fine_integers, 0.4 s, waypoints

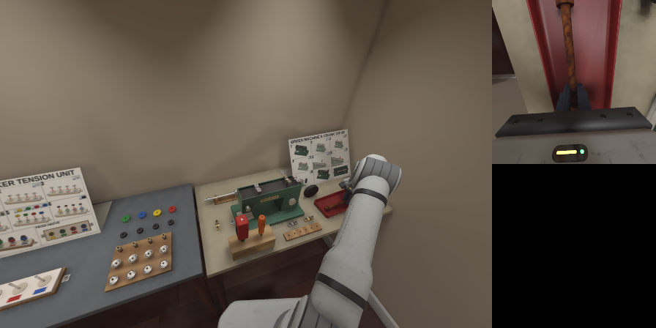R 613 -427 25, 1 -1 -100, 94 33 0, 11. Base. Camera 10 146 767, 79 -3 -62, -4 -100 0
61325,-42688,2457,18094,25557,-40,1144,0,0,0

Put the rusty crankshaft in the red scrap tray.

61238,-42660,2425,18114,25596,68,4043,1,1,3
